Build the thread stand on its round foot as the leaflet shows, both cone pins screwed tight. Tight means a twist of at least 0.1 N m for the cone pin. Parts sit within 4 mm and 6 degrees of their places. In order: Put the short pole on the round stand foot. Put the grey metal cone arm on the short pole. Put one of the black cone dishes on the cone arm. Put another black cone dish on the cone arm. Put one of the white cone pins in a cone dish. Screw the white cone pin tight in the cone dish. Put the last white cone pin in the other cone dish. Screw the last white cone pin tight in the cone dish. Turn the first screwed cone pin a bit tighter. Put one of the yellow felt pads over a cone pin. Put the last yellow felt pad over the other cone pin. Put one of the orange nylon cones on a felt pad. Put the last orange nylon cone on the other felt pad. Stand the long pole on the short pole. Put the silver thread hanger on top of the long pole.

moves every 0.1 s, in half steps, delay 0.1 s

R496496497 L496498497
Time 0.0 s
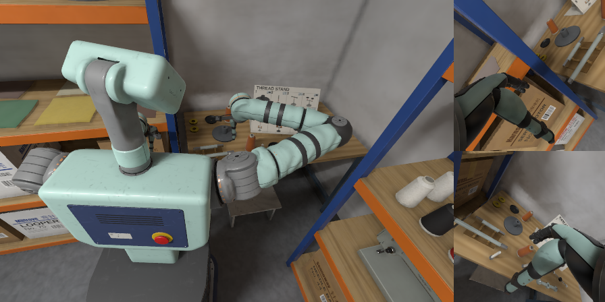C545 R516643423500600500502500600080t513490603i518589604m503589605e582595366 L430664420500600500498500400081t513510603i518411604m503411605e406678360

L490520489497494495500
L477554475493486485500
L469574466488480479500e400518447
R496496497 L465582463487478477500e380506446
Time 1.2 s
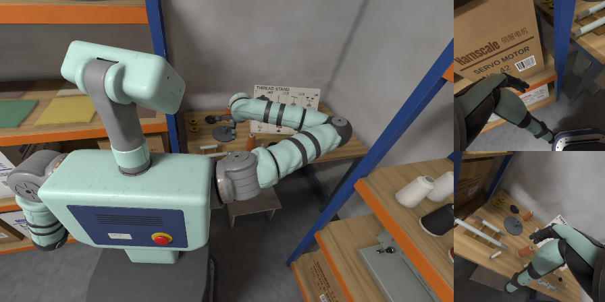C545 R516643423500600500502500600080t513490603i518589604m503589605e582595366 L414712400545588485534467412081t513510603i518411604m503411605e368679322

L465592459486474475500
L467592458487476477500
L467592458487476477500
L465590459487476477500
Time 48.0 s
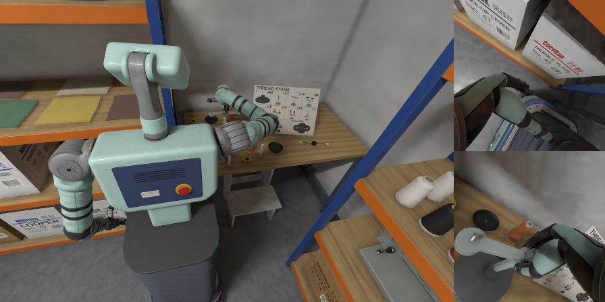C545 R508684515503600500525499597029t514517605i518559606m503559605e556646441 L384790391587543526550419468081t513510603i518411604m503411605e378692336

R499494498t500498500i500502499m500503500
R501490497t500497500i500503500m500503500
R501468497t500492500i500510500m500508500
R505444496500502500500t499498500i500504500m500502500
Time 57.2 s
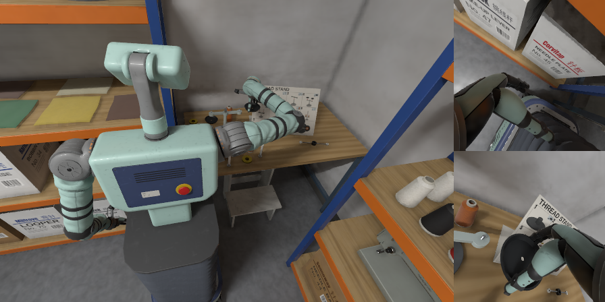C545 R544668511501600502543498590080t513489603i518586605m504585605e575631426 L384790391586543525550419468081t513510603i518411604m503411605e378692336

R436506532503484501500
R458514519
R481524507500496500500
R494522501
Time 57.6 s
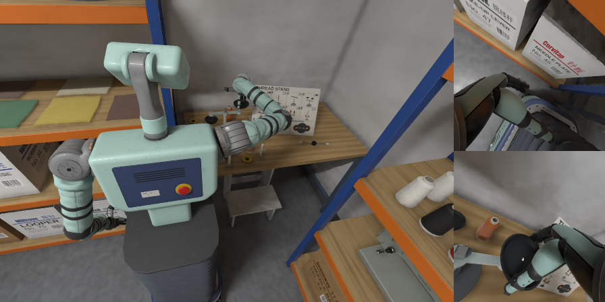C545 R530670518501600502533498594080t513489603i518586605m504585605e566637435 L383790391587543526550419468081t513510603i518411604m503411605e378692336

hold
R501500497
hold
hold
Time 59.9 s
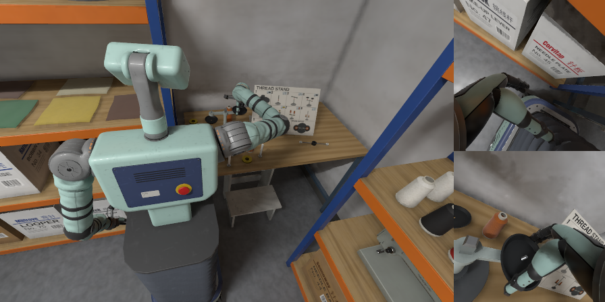C545 R529681519497600503532498595080t512488603i517586605m503584606e566642433 L384790391587543526550419468081t513510603i518411604m503411605e378692336

Rt500509502i500494501m500497500
R501494497t500503501i500498501m500499500
Rt500499500i500501500m500501500
R499494498t500499499i500501500m500501500
R499494498t500498499i500501500m500502500
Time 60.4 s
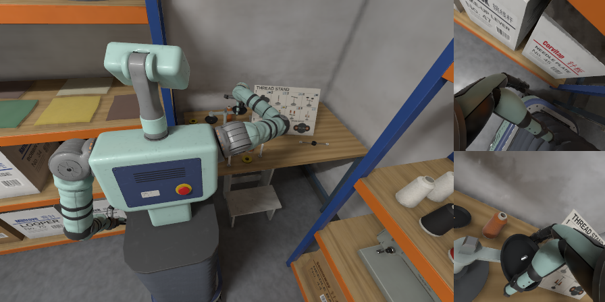C545 R530681519497600503532498595080t512487602i517587605m503585605e566642433 L384790391587543526550419468081t513510603i518411604m503411605e378692336

R499490498t500498498i500502499m500503500
R501472497t500495498i500507497m500508498
R506454495t500493496i500511494m500512495
R528452480t499496498i500511494
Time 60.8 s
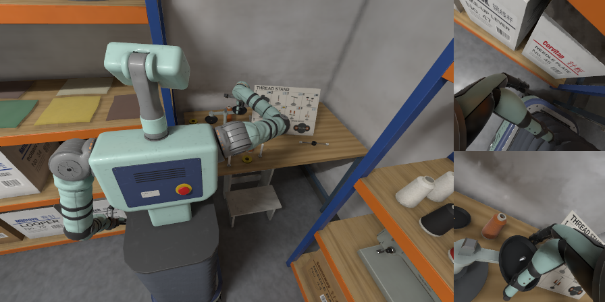C545 R530678519497600504532498595080t512483600i517587605m503589605e566641434 L384790391587543526550419468081t513510603i518411604m503411605e378692336

R553460467t500499499i500507496
R573474457499502498500i501504497
R582484453t501500499i501503497
R582488453499502498500t501500499i500503497
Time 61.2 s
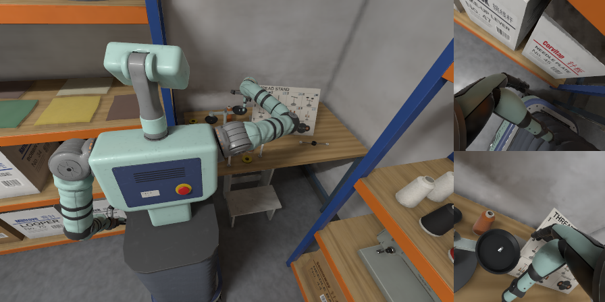C545 R540670513498600504533497594080t512481599i517595602m503599601e574633426 L384790391587543526550419468081t513510603i518411604m503411605e378692336

R582490453i500503497
R580490454498500496500i500503497
R575488456500500496500i500503497
R562488462i500503497
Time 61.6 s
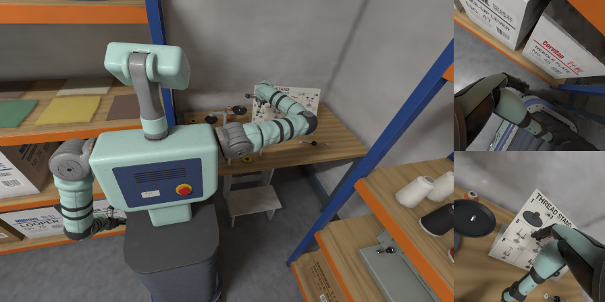C545 R559669503499600503533497594080t513481598i517595602m503599601e583621412 L384790391587543526550419468081t513510603i518411604m503411605e378692336

R551490467499502498500i500503497
R541492474i501503497e482404486
R531494481i501503497e460384508
R515494489499500498500i500503497e464418512
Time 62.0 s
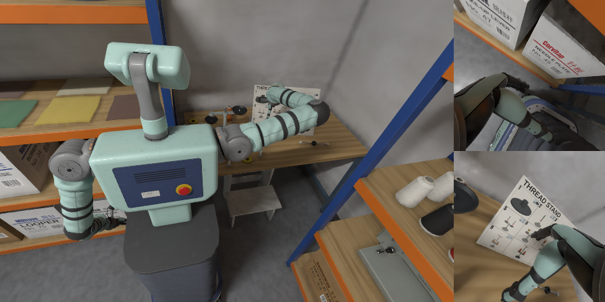C545 R571667496500600504534496594080t513481598i517595602m503599601e583601404 L384790391586543526550419468081t513510603i518411604m503411605e378692336

Ri500503497
Ri500503497
Ri500503497
R501496497i500503497 B499500501
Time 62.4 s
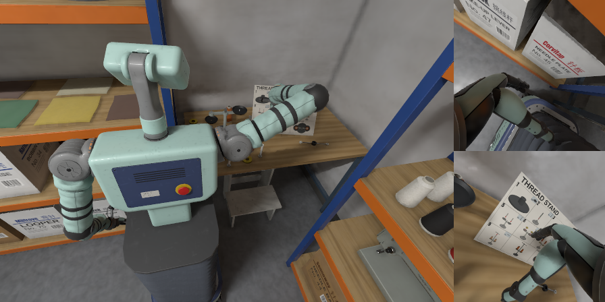C545 R573667494501600503534496594080t513481598i517595602m503599601e579591406 L383790391587543526550419468081t513510603i518411604m503411605e378692336

Ri500503497 B492504510
Ri500503497 B480511525
Ri501503497 B467517540
Ri501503497 B457522551
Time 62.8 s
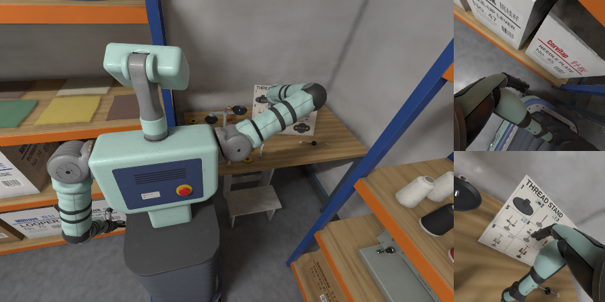C545 R567669496501600503530497595080t513481598i517595602m503599601e575590406 L382790385585544528551419470081t513510603i518411604m503411605e378692329

Ri501503497 B453524557
Ri500503497 B454523555
Ri500503497 B460520548
Ri500503497 B472514535
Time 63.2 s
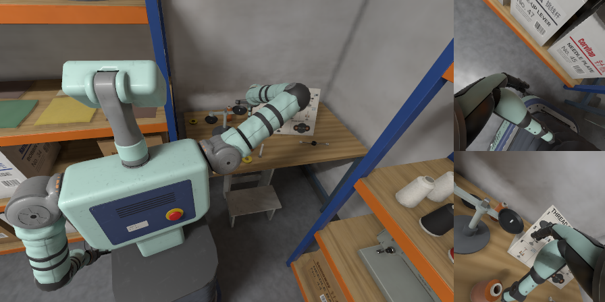C545 R537666487501600504514496599080t513481598i518595602m503599601e561590403 L373790349580543542555419478081t513510603i518411604m503411605e379692295

Ri500503497 B486507518
Ri500503497 B502502511
Ri500503497 B519500519
Ri500503497 B534500534
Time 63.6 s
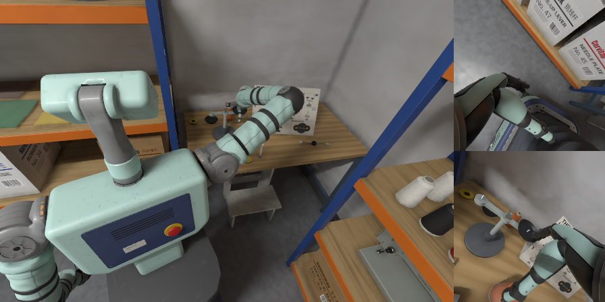C545 R526666485500600504507496600080t513481598i517595602m503599601e555592403 L371790335576543548557420482081t513510603i518411604m503411605e381692282

Ri500503497 B546501547
Ri500503497 B552502555
Ri500503497 B552502555
Ri501503497 B547502549
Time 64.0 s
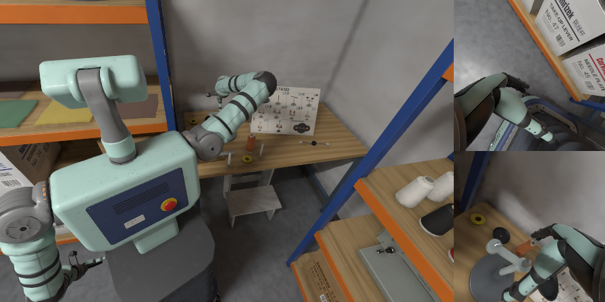C545 R494667511500600503494497600080t513481598i517595602m503599601e534592432 L361790341569543558558419491081t513510603i518411604m503411605e378692289

Ri501503497 B536501538
Ri500503497 B521500523
Ri500503497
Ri500503497
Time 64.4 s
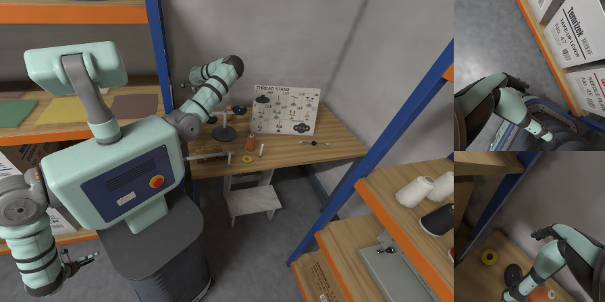C545 R462668529500600503482497598080t513481598i518595602m503599601e512590454 L351790344562543565559419498081t513510603i518411604m503411605e375692293

Ri500503497
Ri500503497
Ri500503497
Ri500503497
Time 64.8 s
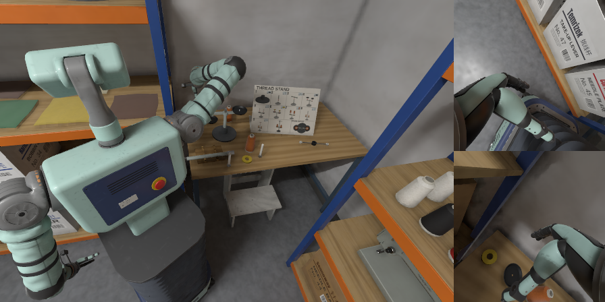C545 R464667527499600504482496598080t513481598i517595602m503599601e513591454 L352790343562543566559419497081t513510603i518411604m503411605e374692294

Ri501503497
Ri501503497
Ri500503497
Ri500503497
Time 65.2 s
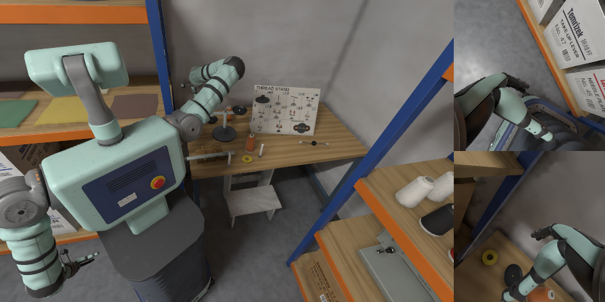C545 R463667528499600503482496598080t513481598i518595602m503599601e513591454 L351790344562543566559419497081t513510603i518411604m503411605e374692294

R504506503500506500500i500503497
R515524513500522500500i500503497e546610509
R525540519500534500500i500503497e540636515
R523548520500538500500i500503497
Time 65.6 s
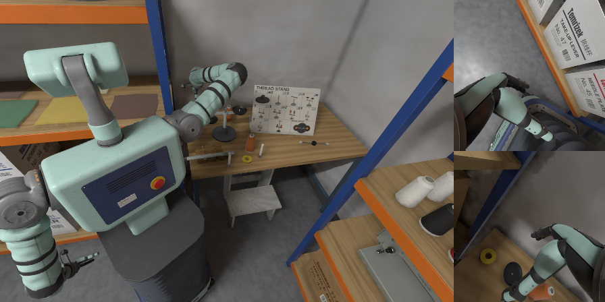C545 R465670529500600503490497599080t513481598i517595602m503599601e518602455 L351790344562543566559419497081t513510603i518411604m503411605e374692294

R523546520502538499500i501503497
R520544519502536499500i501503497
R519544518502536499500i500503497
R520544519502538499500i500503497
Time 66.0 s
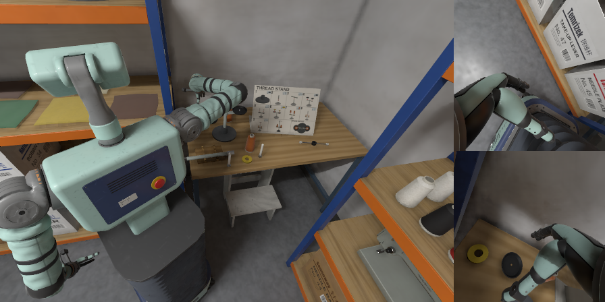C545 R470681534500600503518497598080t513481598i518595602m503599601e518621458 L351790344562543566559419497081t513510603i518411604m503411605e374692294

R523544520502538499500i500503497
R524544522500538500500i500503497
R523544520500538500500i500503497
R523544520502536499500i500503497
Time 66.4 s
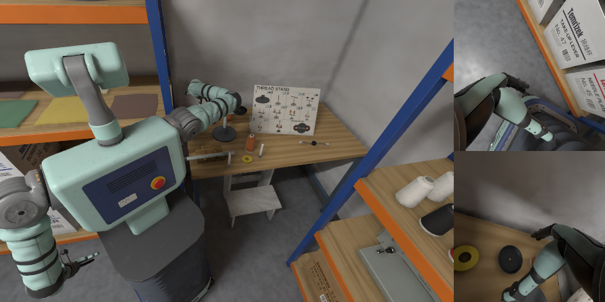C545 R475691539501600502545498589080t513481598i517595602m503599601e513633462 L351790344562543566559419497081t513510603i518411604m503411605e374692294

R523544520502536499500i501503497
R525544519502538499500i501503497
R525542521502538499500i500503497
R523540520501536497500i500503497
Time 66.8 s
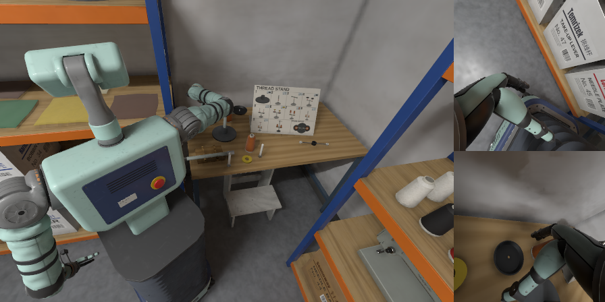C545 R480702544501600502568498573080t513481598i518595602m503599601e504643464 L351790344562543566559419497081t513510603i518411604m503411605e374692294

R520538519502534499500i500503497
R519536518502532499500i500503497
R517526512502524499500i500503497
R509510505504512498500i500503497
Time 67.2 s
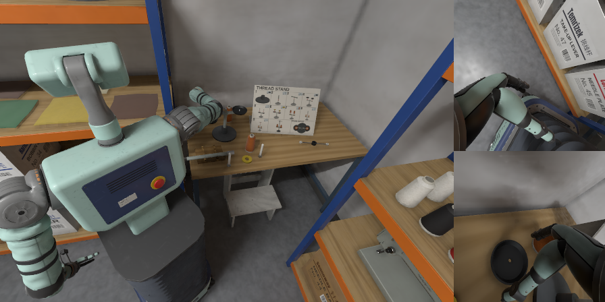C545 R485712549502600501585498553080t513481598i517595602m503599601e491649468 L351790344562543566559419497081t513510603i518411604m503411605e374692294

Ri500503497
Ri501503497
R499496498i501503497
Ri500503497
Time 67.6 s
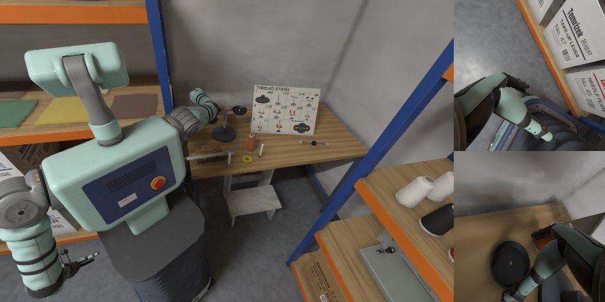C545 R486713550502600502587497549080t513481598i517595602m503599601e488650469 L351790344562543566559419497081t513510603i518411604m503411605e374692293

Ri500503497
R501502497i500503497
R501514497499500498500i500503497
R499528498i500503497
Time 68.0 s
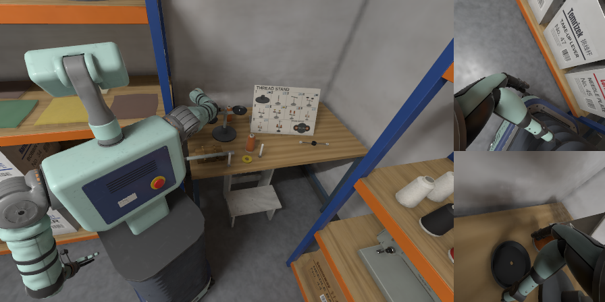C545 R486714550503600502587497549080t513481598i517595602m503599601e488650469 L351790344562543566559419497081t513510603i518411604m503411605e374692294

R499536498i500503497
R499532498500500500500i501503497
R501520497i501503497
R501508497i500503497
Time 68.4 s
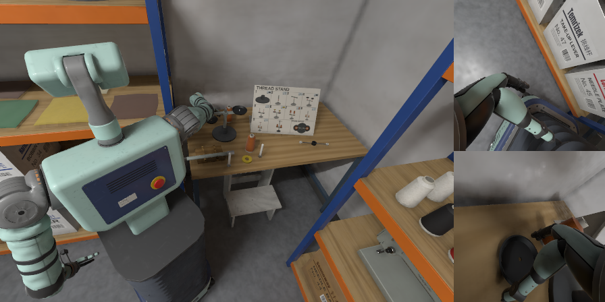C545 R486722550503600501587497549080t513481598i517595602m503599601e481653469 L351790344562543566559419497081t513510603i518411604m503411605e374692294

R498502496i500503497
Ri500503497
R501496497i500503497
Rt500504502i500490503m500494503
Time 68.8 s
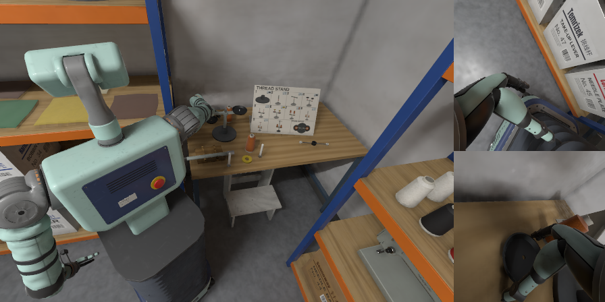C545 R486724550503600501587497549080t513481598i517595602m503599601e480654469 L351790344562543566559419497081t513510603i518411604m503411605e374692293

hold
Rt500504502m500494503
Rt500499500m500495503
Rt500498499i500503499m500495502
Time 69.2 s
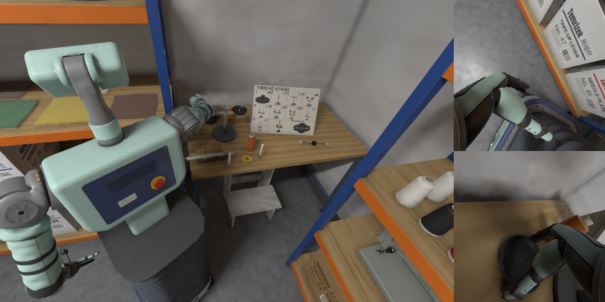C545 R486724550503600501587497549080t513483600i517584606m503593603e480654469 L351790344562543566559419497081t513510603i518411604m503411605e374692294

Rm500495501
Rm500495500
Rm500495500
Rm500495500
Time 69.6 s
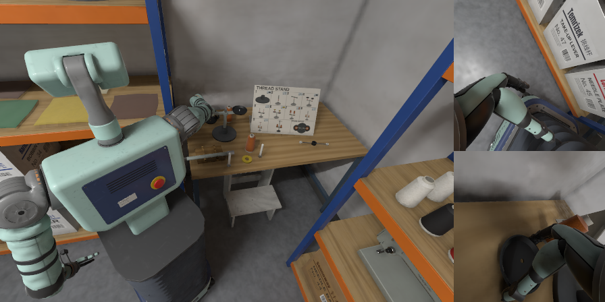C545 R486724550503600501587497549080t513481599i517585606m503587605e480654469 L351790344562543566559419497081t513510603i518411604m503411605e374692294

Rm500495500
Rm500495500
Rm500495500
Rt500503501i500501500m500499500
Rt500507503i500498501m500499500
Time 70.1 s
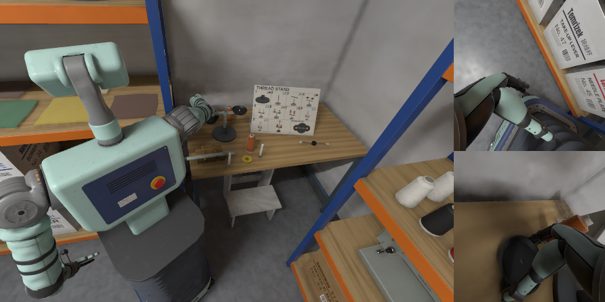C545 R486724550503600501587497549080t513481598i517585606m503580605e480654469 L351790344562543566559419497081t513510603i518411604m503411605e374692294

Rt499511504i500494501m500497500
Rt499510503m500495500
Ri500495501m500493500
Ri500494501
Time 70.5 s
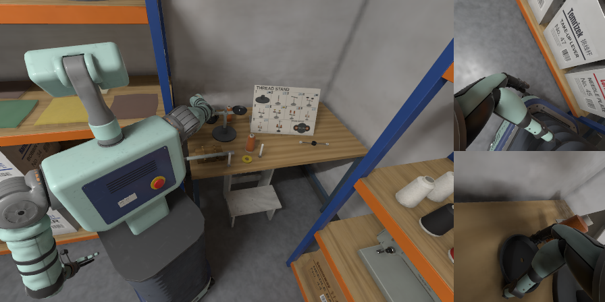C545 R486723550503600501587497549080t513485601i517584606m503582605e480654469 L351790344562543566559419497081t513510603i518411604m503411605e374692294

R501486497t499507502
R501462497
R499436494500498500500
R502416486500494500500
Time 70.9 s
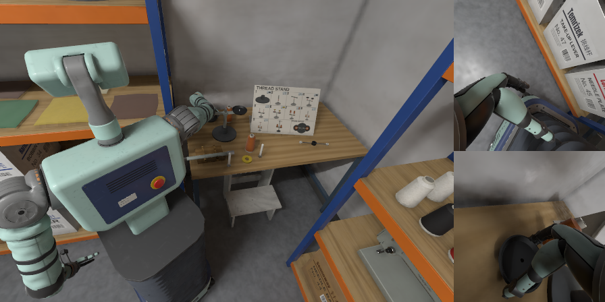C545 R486718549503600501587497549080t513485601i518583606m503582605e483653469 L351790344562543566559419497081t513510603i518411604m503411605e374692294

R502404477499488503500e579456490
R503398472499484503500e578446488
R504398470498484501500e567442488
R502398471498484501500
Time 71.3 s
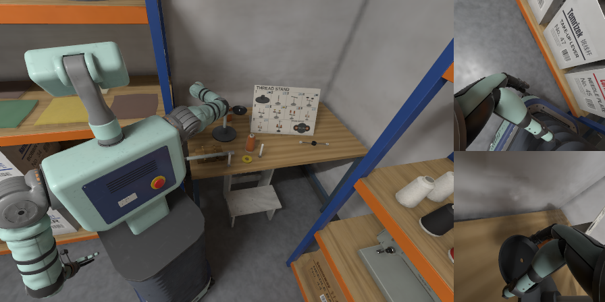C545 R486698545502600502582497557080t513485601i518583606m503582605e500644466 L351790344562543566559419497081t513510603i518411604m503411605e374692294

R503398468497484504500
R503398463497484504500
R506404455499484503500
R510418440499484503500t499506501m501494500
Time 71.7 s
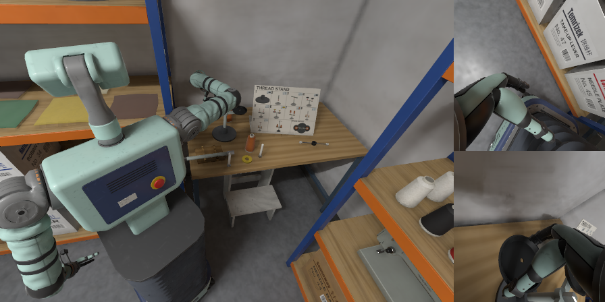C545 R487677538501600502575498567080t513485601i518583606m503582605e513629462 L351790344562543566559419497081t513510603i518411604m503411605e374692294

R507442430496486502500e540394457
R499472428496486502500e535458462
R498492430496488502500e543520460
R507498435498490501500
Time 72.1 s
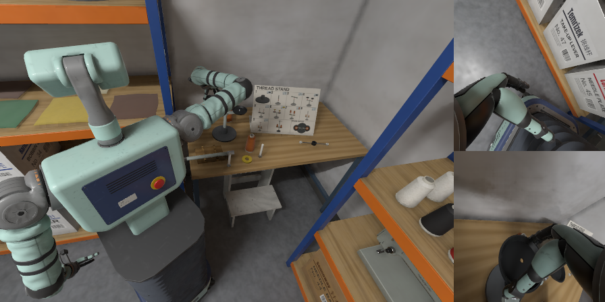C545 R487668523499600502567499575080t513485600i518583606m503581605e523611453 L351790344562543566559419497081t513510603i518411604m503411605e374692294

R509504439498492501500
R508512450498494501500
R504524471
R501524488
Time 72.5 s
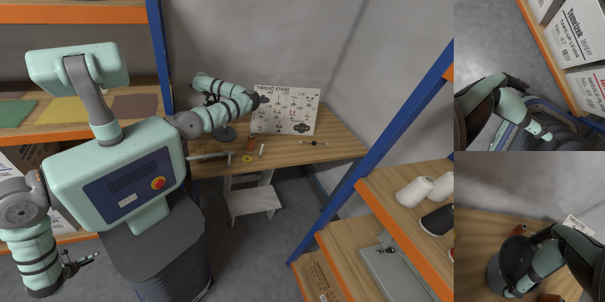C545 R488670512498600502562500578080t513485600i518583606m503581605e531620445 L351790344562543566559419497081t513510603i518411604m503411605e374692294

hold
hold
hold
hold
R504504498504500503500
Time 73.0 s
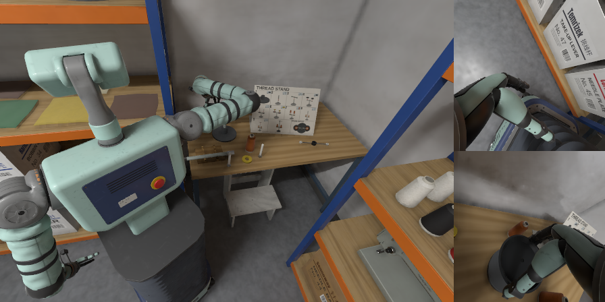C545 R488673511498600501562500578080t513485600i518583606m503581605e531621444 L351790344562543566559419497081t513510603i518411604m503411605e374692294

R504512498509500505500
R502512499507500506500
R501508497
R499506498
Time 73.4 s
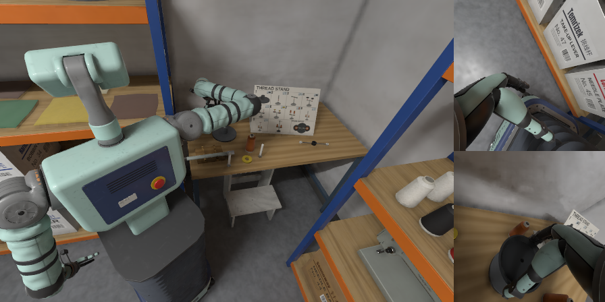C545 R489675512496600505562499578080t513485600i518583606m503581605e533624442 L351790344562543566559419497081t513510603i518411604m503411605e374692294

R499506498
R499506498t499505501i498494501
R499510498
R499514498502500499500
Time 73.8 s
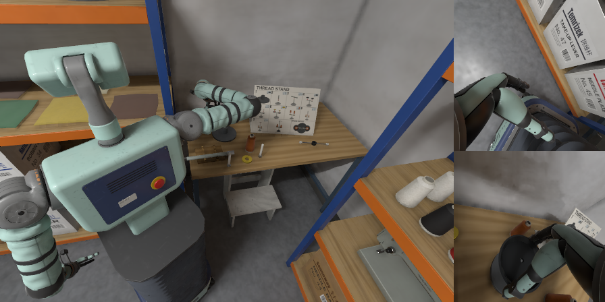C545 R489677512495600505562499578080t513484600i518583606m503581605e533625442 L351790344562543566559419497081t513510603i518411604m503411605e374692294

R499512498
R498506496501500497500
hold
hold
